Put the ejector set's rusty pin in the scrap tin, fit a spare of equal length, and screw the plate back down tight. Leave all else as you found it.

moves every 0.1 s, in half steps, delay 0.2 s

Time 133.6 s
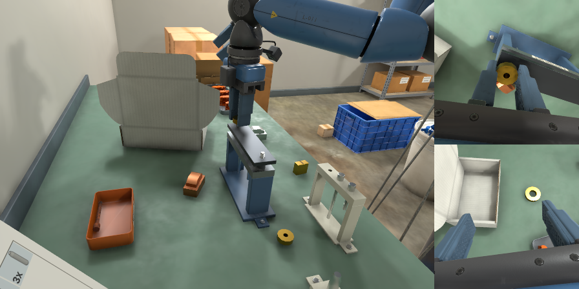C530 R502541458428569506491483598094e618530442 L514566390500600500522500402028e586511356

L498500501500608500500
L498500501500608500500
L498500501500608500500
L498500501500608500500
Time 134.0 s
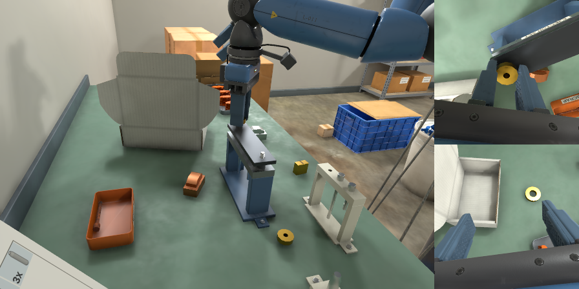C530 R502541458428569506491483598094e618530442 L514566390500600500444500417028e586511356

L498500501500608500500
L498500501500608500500
L498500501500608500500
L500500500500608500500
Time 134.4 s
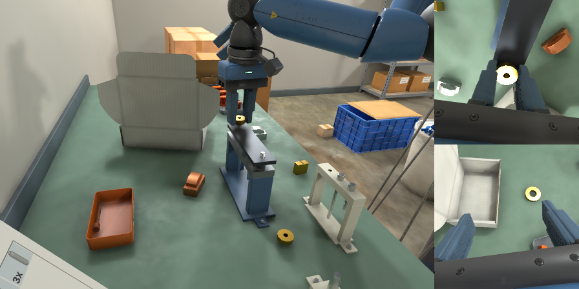C530 R502541458428569506491483598094e618530442 L514566390500600500401500485028e586511356

L500500500500608500500
L500500500500610500500
L500500500500608500500
L500500500500608500500
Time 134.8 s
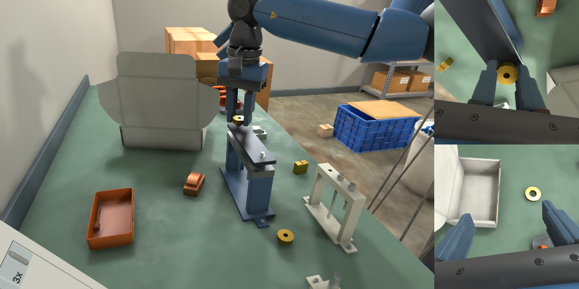C530 R502541458428569506491483598094e618530442 L514566390500600500421500562028e586511356

L500500500500608500500
L500500500500604500511
L500500500500580500500
L500500500500552500500
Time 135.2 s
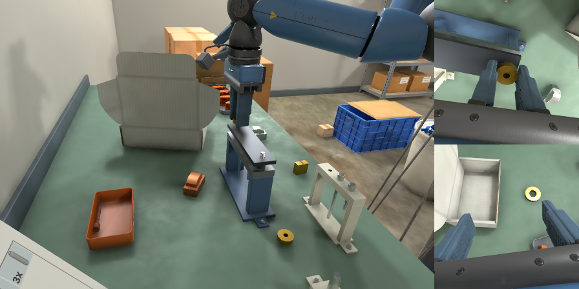C530 R502541458428569506491483598094e618530442 L514566390500600500491500600028e586511356

L500500500500526500500
L500500500500508500500
hold
hold
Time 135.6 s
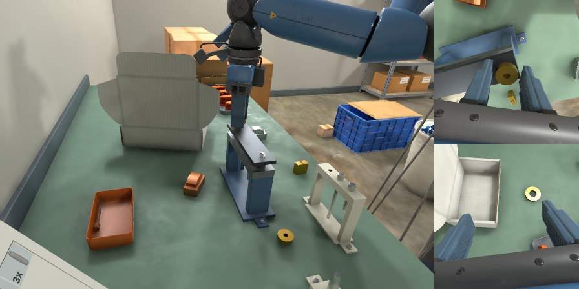C530 R502541458428569506491483598094e618530442 L514567390500600500525500597039e586511356

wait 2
L500498500500456500500
L500498500500410500500
L500500500500394500500
L500500500500394500500
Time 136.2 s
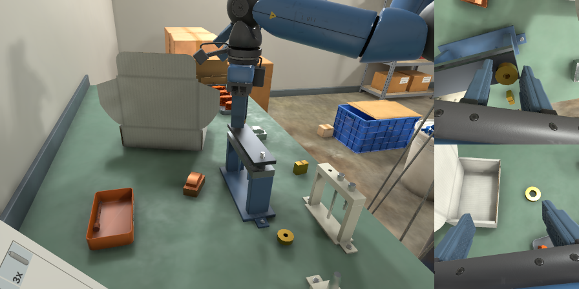C530 R502541458428569506491483598094e618530442 L514566390500600500502500600039e586511356

L502500499500392500500
L502500499500392500500
L500500500500394500500
L500498500500394500500
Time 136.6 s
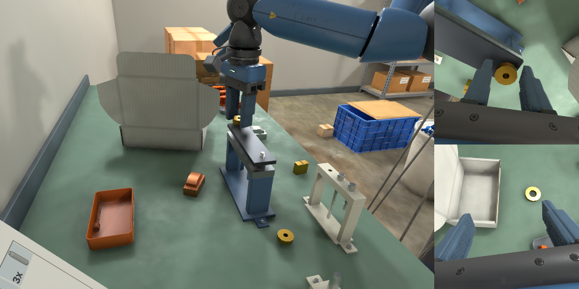C530 R502541458428569506491483598094e618530442 L514567390500600500429500570039e586511356

L500498500500392500500
L500500500500392500500
L500500500500394500500
L500500500500392500500
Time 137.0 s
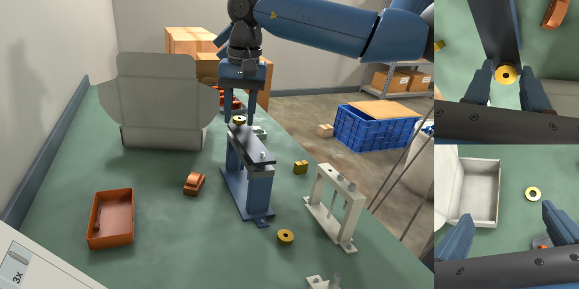C530 R502541458428569506491483598094e618530442 L514566390500600501400500497039e586511356

L502500499500392500500
L502500499500394500500
L500498500500394500500
L501498502500392500500
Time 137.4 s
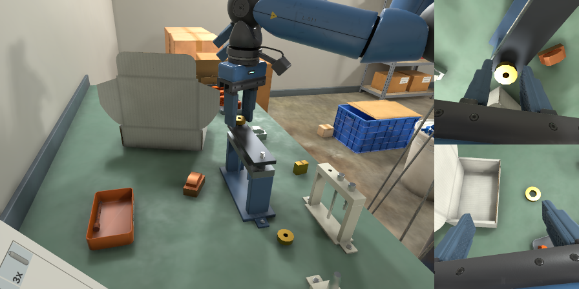C530 R502541458428569506491483598094e618530442 L514567390500600500434500425039e586512356

L501500502500392500500
L500500500500394500500
L500498500500394500500
L500498500500392500500
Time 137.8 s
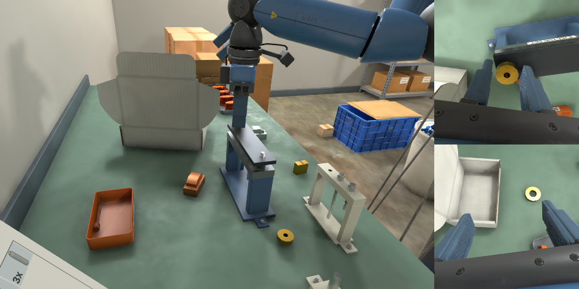C530 R502541458428569506491483598094e618530442 L514567390500600500519500402039e586511356

L500500500500392500500
L502500499500394500500
L502500499500394500500
L500500500500392500500
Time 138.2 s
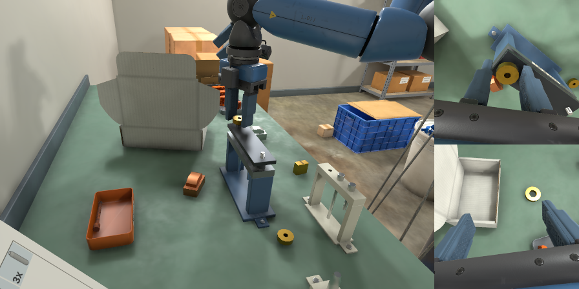C530 R502541458428569506491483598094e618530442 L514567390500600500579500438039e586511356

L500498500501392502500
L500498500501394502500
L500500500500394500500
L500500500500398500483
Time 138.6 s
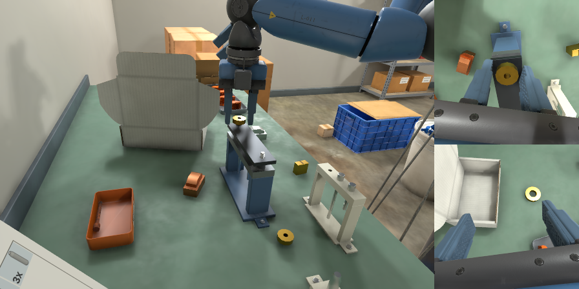C530 R502541458428569506491483598094e618530442 L514566390500600500599500515039e586511356

L500498500500420500500
L502500499500448500500
L502500499500474500500
hold
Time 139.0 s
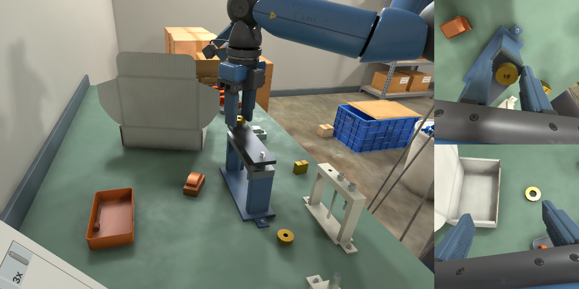C530 R502541458428569506491483598094e618530442 L514566390500600500569500573039e586511356

hold
hold
L500498500500500500493
L500498500500500500504
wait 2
L500498500500546500500
L500498500500590500500
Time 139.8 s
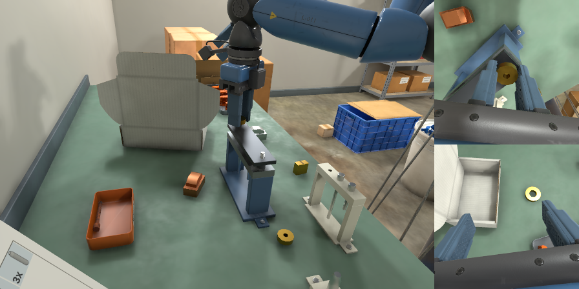C530 R502541458428569506491483598094e618530442 L514567390500600500563500578028e586511356

L500498500500606500500
L500498500500606500500
L500498500500608500500
L500498500500608500500
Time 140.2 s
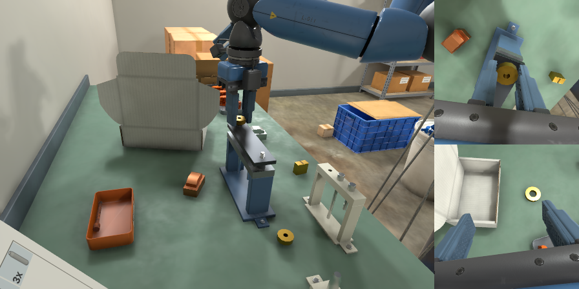C530 R502541458428569506491483598094e618530442 L514567390500600500599500515028e586511356

L500498500500606500500
L500498500500608500500
L500498500500608500500
L500498500500606500500
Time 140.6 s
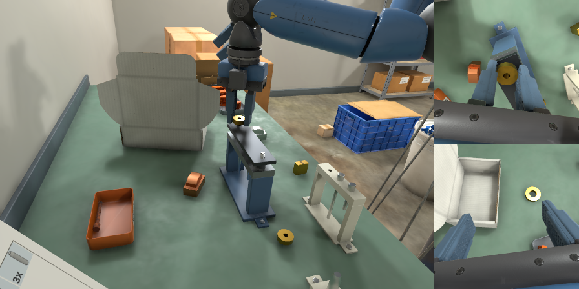C530 R502541458428569506491483598094e618530442 L514567390500600500585500447028e586511356

L500498500500608500500
L500498500500608500500
L500500500500606500500
L500500500500606500500
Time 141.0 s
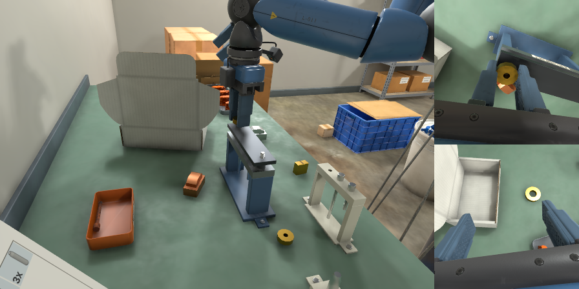C530 R502541458428569506491483598094e618530442 L514567390500600500519500402028e586512356

L500500500500608500500
L500500500500608500500
L500500500500608500500
L500500500500606500500
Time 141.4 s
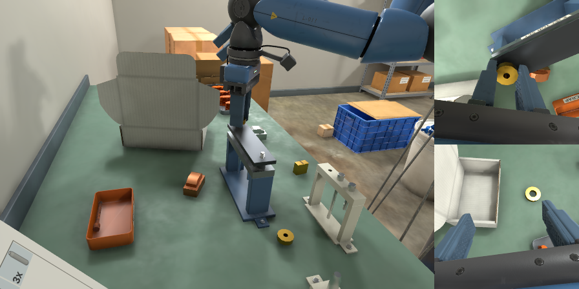C530 R502541458428569506491483598094e618530442 L514567390500600500442500419028e586512356

L500500500500606500500
L500500500500608500500
L500500500500608500500
L500500500500608500500
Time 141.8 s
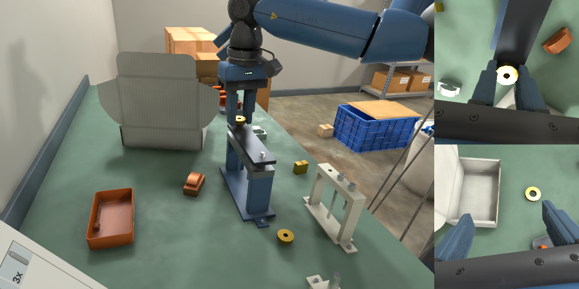C530 R502541458428569506491483598094e618530442 L514567390500600500401500486028e586512356

L500500500500608500500
L500500500500606500500
L500500500500606500500
L500500500500608500500
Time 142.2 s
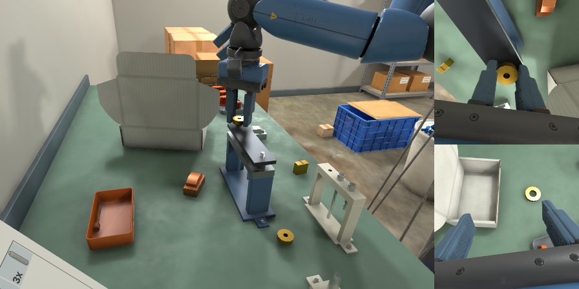C530 R502541458428569506491483598094e618530442 L514567390500600500422500563028e586511356

L500500500500608500500
L500500500500602500511
L500500500500580500500
L500500500500552500500
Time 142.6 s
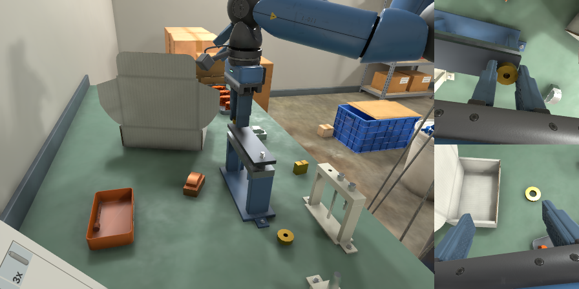C530 R502541458428569506491483598094e618530442 L514567390500600500492500600028e586511356

L500500500500526500500
hold
L500498500
L500498500
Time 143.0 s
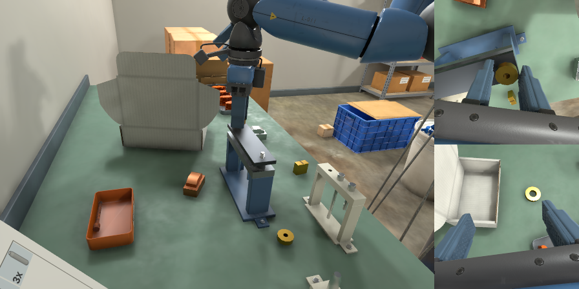C530 R502541458428569506491483598094e618530442 L514567390500600500525500597039e586511356

hold
hold
L500500500500456500500
L500500500500410500500
L500498500500394500500
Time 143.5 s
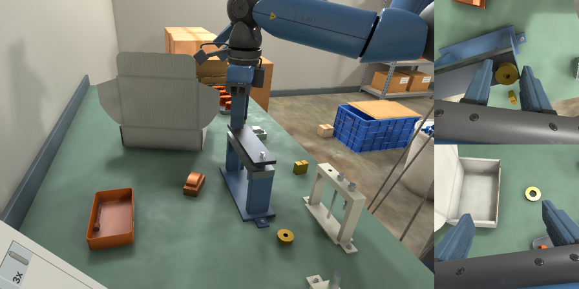C530 R502541458428569506491483598094e618530442 L514567390500600500512500599039e586511356

L500498500500394500500
L502500499500394500500
L502500499500394500500
L500500500500394500500
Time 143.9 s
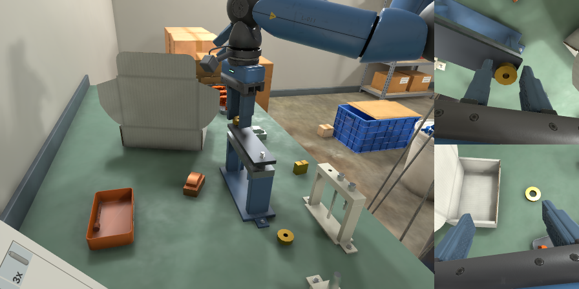C530 R502541458428569506491483598094e618530442 L514567390500600501437500577039e586511356

L500500500500394500500
L500500500500394500500
L500500500500394500500
L500500500500396500500
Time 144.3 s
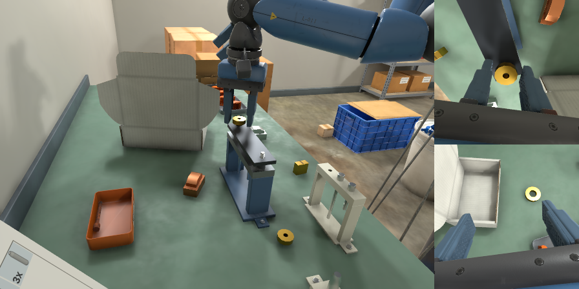C530 R502541458428569506491483598094e618530442 L514567390500600501400500508039e586512356

L502498499500394500500
L502498499500394500500
L500500500500394500500
L500500500500394500500
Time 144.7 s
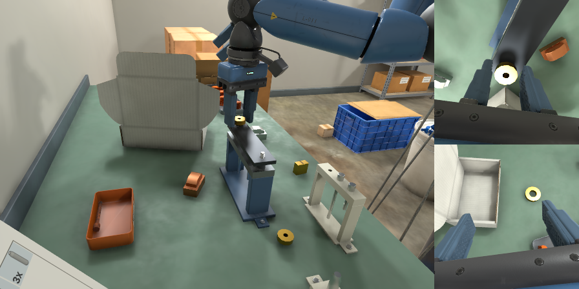C530 R502541458428569506491483598094e618530442 L514567390499600500432500427039e586512356

L500498500500394500500
L500500500500394500500
L500500500500394500500
L500498500500394500500
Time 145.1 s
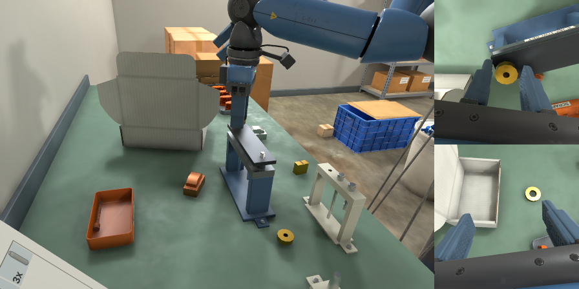C530 R502541458428569506491483598094e618530442 L514567390500600500506500400039e586511356

L500498500500394500500
L502500499500394500500
L502500499501394502500
L500498500501394502500
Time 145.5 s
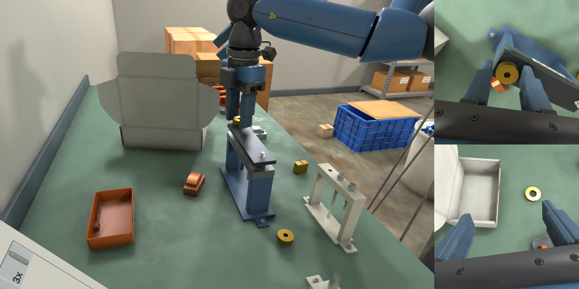C530 R502541458428569506491483598094e618530442 L514567390500600499576500435039e586511356

L501498502500394500500
L501500502500394500500
L500500500500394500500
L500500500500394500500
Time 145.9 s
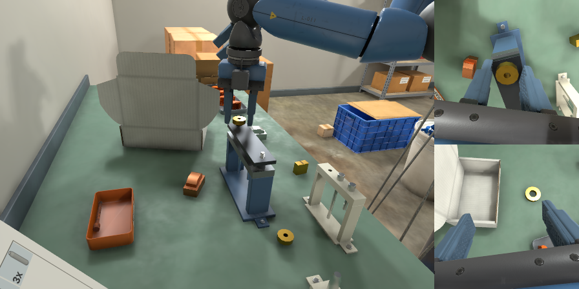C530 R502541458428569506491483598094e618530442 L514567390500600500600500500039e586511356

L500500500500398500483
L500498500500420500500
L500498500500448500500
L500498500500474500500
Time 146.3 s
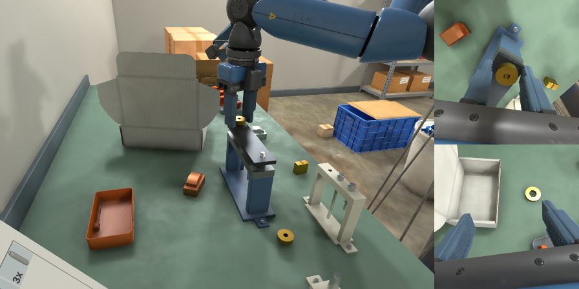C530 R502541458428569506491483598094e618530442 L514567390501600500575500566039e586511356

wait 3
L500500500500500500493
L500500500500500500504
hold
hold
L500500500500546500500
L500500500500590500500
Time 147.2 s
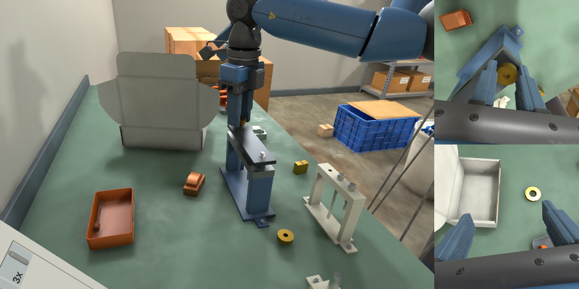C530 R502541458428569506491483598094e618530442 L514567390501600500567500574028e586511356

L499500498500604500500
L499500498500606500500
L499500498500606500500
L499500498500606500500
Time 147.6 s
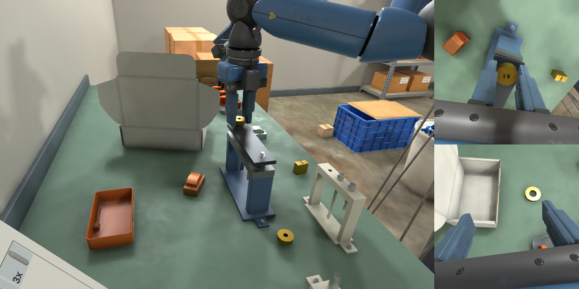C530 R502541458428569506491483598094e618530442 L514567390500600500598500520028e586511356

L499500498500606500500
L499500498500606500500
L499500498500606500500
L497500499500606500500
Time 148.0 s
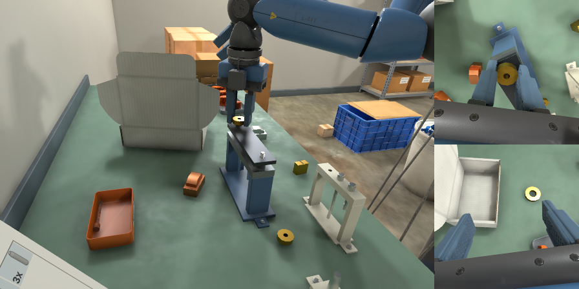C530 R502541458428569506491483598094e618530442 L514567390500600499582500443028e586511356

L497500499500606500500
L497500499500606500500
L497500499500606500500
L497500499500608500500
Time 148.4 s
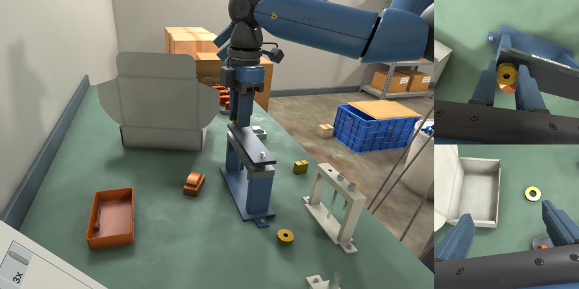C530 R503540458428569506491483598094e618530442 L514567390499600500506500400028e586512356

L497500499500608500500
L498500501499606498500
L498500501499606498500
L498500501500606500500
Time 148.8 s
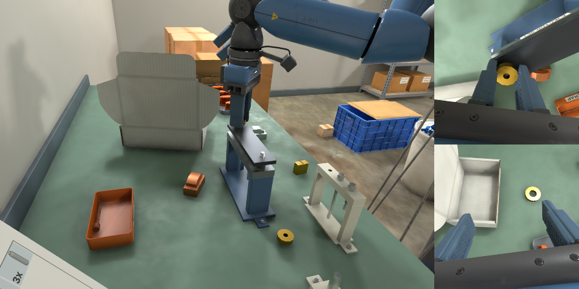C530 R503540458428569506491483598094e618530442 L514567390500600500432500427028e586512356

L498500501500606500500
L498500501500606500500
L498500501500606500500
L498500501500606500500
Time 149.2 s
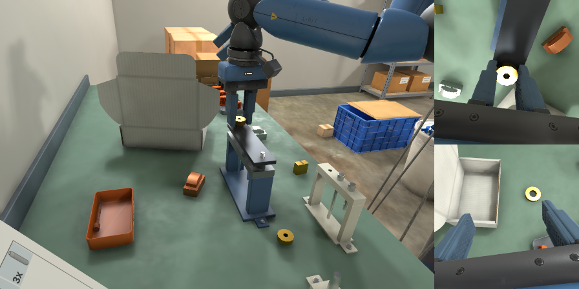C530 R502541458428569506491483598094e618530442 L514567390500600500401500488028e586512356

L498500501500608500500
L501500502500606500500
L501500502499606498500
L501500502499606498500
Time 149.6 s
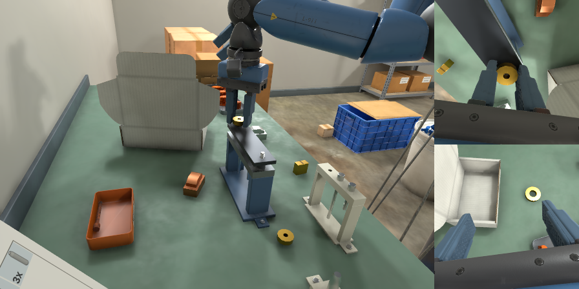C530 R502541458428569506491483598094e618530442 L514567390500600500423500564028e586512356

L500500500500606500500
L500500500500602500511
L500500500500580500500
L500500500500552500500
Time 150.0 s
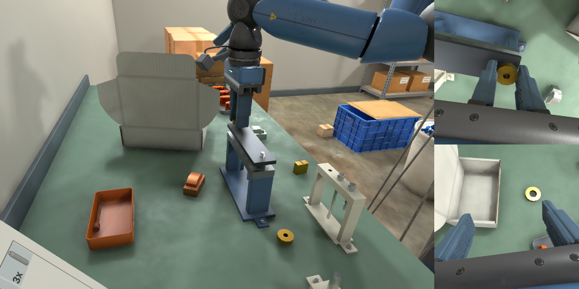C530 R502541458428569506491483598094e618530442 L514567390500600500492500600028e586511356

L500500500500526500500
hold
hold
hold
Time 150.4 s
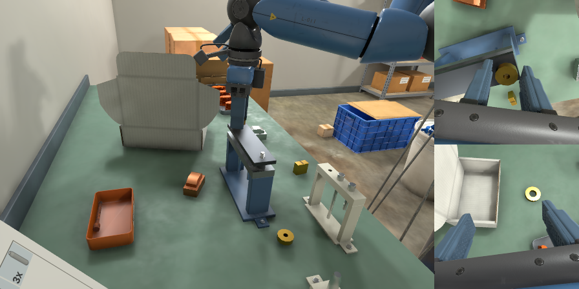C530 R502541458428569506491483598094e618530442 L514567390500600500525500597039e586511356

hold
L502500499500454500500
L502500499500410500500
L500500500500394500500
L500498500500392500500
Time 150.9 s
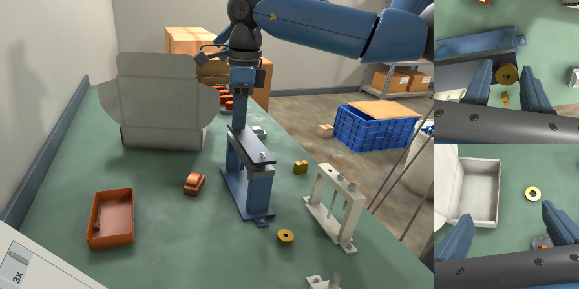C530 R502541458428569506491483598094e618530442 L514567390500600500492500600039e586511356

L500498500500392500500
L500500500500394500500
L500500500500394500500
L500498500500392500500
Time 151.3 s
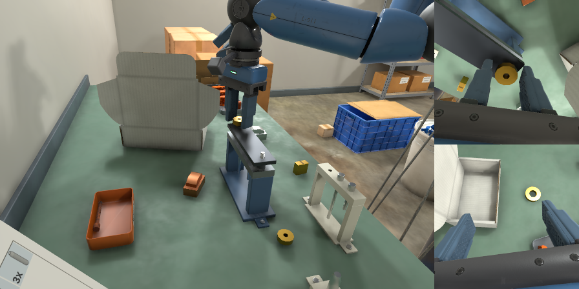C530 R502541458428569506491483598094e618530442 L514567390500600500422500563039e586511356

L500498500500392500500
L500500500500394500500
L500500500500394500500
L500500500500392500500
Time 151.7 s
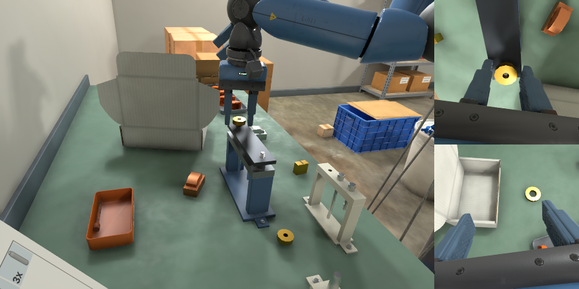C530 R502541458428569506491483598094e618530442 L514567390500600500403500477039e586511356

L502498499500392500500
L502498499500392500500
L500500500500392500500
L500500500500392500500
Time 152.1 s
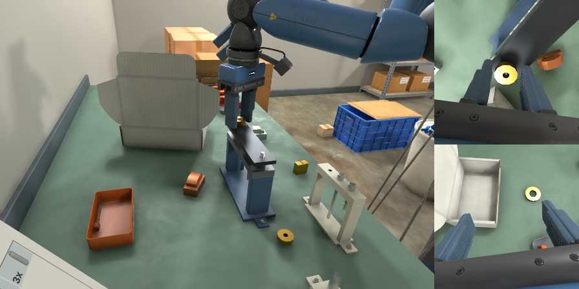C530 R502541458428569506491483598094e618530442 L514567390500600500442500419039e586511356

L501500502500394500500
L501500502500394500500
L500500500500394500500
L500498500500392500500
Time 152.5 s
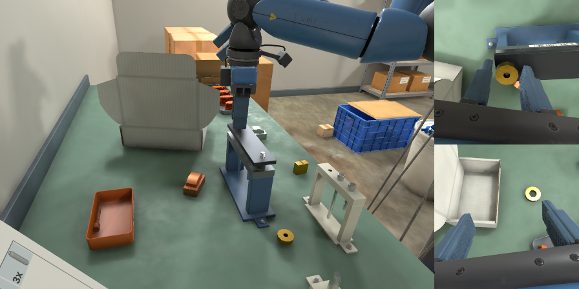C530 R502541458428569506491483598094e618530442 L514567390500600500519500402039e586511356

L502498499500392500500
L502498499500392500500
L500500500500394500500
L500500500498394501500
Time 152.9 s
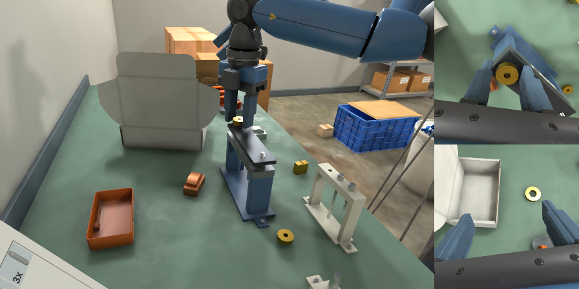C530 R502541458428569506491483598094e618530442 L514567390500600500585500447039e586511356

L500500500498392501500
L500498500501392502500
L500498500501394502500
L502500499500398500483
